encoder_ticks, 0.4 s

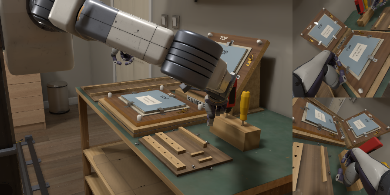R joints 63 55 -89 94 91 -27 -26, 557 -192 88, 9 11 -99, 58 80 14, 10, tips 17 29 107, 18 64 108, 6 44 74, -10 40 66, -22 39 60. L joints 9 80 -20 125 67 -51 15, 451 322 203, 0 0 -100, -90 43 0, 5, tips 18 -33 106, 18 -61 108, 6 -43 74, -10 -40 66, -21 -39 60. Torso joints 820. Base. Camera -82 -974 493, 43 85 -30, 89 -45 0
2759,2674,1034,3116,3084,1746,1754,10,17,29,107,18,64,108,6,44,74,-10,40,66,-22,39,60,2156,2963,1819,3466,2814,1469,2220,5,18,-33,106,18,-61,108,6,-43,74,-10,-40,66,-21,-39,60,820,0,0,2048

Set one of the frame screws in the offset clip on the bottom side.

2705,2645,1045,3056,3121,1777,1676,10,17,30,107,17,64,108,6,44,74,-11,40,66,-21,39,60,2154,2965,1820,3465,2816,1472,2219,5,18,-32,106,18,-61,107,6,-44,74,-10,-40,66,-21,-40,60,820,0,0,2048
